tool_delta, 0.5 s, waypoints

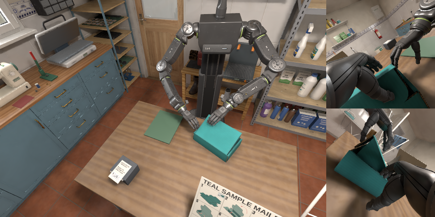R 125 914 716, 26 90 -34, 56 -43 -71, 71, tips 13 -2 105, 17 81 105, 3 82 105, -11 81 103, -23 82 89. L 236 856 701, -41 90 -11, 70 39 60, 62, tips 13 0 104, 18 -74 106, 3 -74 105, -10 -75 102, -23 -75 92. Base. Camera 1832, -6 71 70, 100 9 0

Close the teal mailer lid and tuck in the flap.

R499496507503501500485t500500500i500499501m499491502r500501500l500500500 L497495504496499499483t499491501i500500500m500501500r500500500l500498500 B500500500
